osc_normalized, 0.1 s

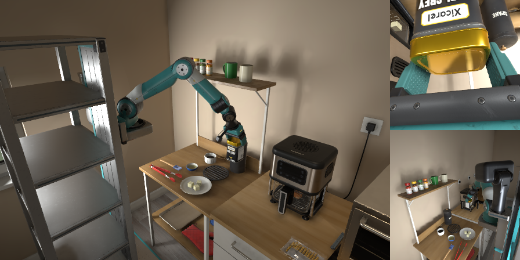R 628 -490 371, 42 0 -91, -1 100 -1, 81. Camera -370 -1222 950, 63 67 -39, 72 -69 -2

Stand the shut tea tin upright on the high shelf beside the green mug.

[0.007, 0.083, 0.115, 0.000, 0.000, 0.000, -0.51]
